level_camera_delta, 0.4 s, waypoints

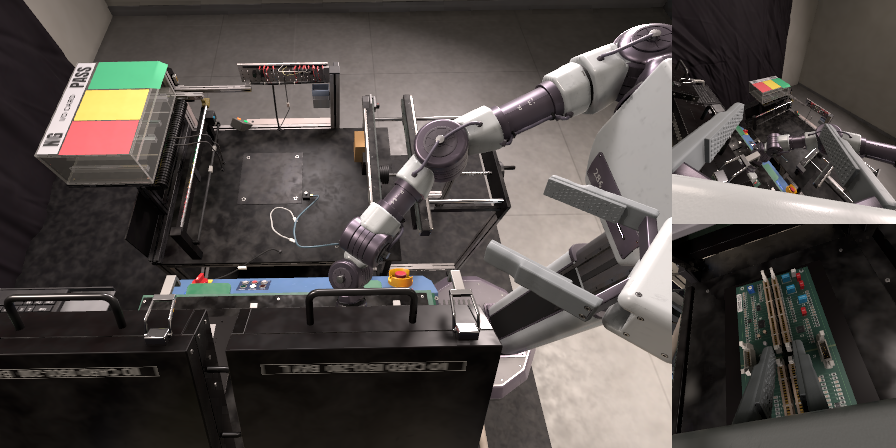R 28 833 72, 1 60 -80, -100 0 -1, 22. L 187 312 167, -68 29 67, 72 10 69, 104. Camera 1264, -1 89 46, 100 1 0

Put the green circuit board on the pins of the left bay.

R500502500500500500514 L503503498499501497500
